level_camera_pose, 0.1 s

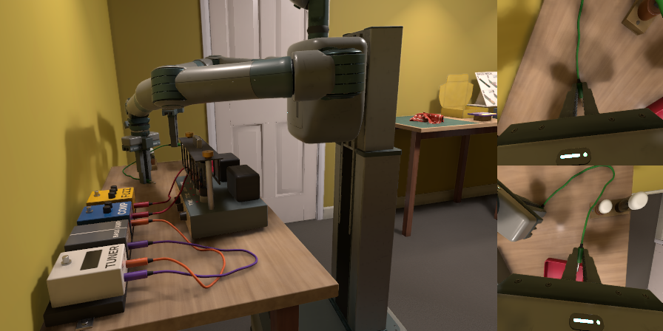R -300 263 1330, 0 100 0, 0 0 100, 12. L -386 365 1186, -1 100 1, 58 0 82, 13. Base. Camera 377, -1 26 96, 100 3 0
R425566582500600500500500600012 L404591547499600501558500582013 B500500500

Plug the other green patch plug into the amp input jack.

R425565582500600500501500600000 L404585546500600501556500583000
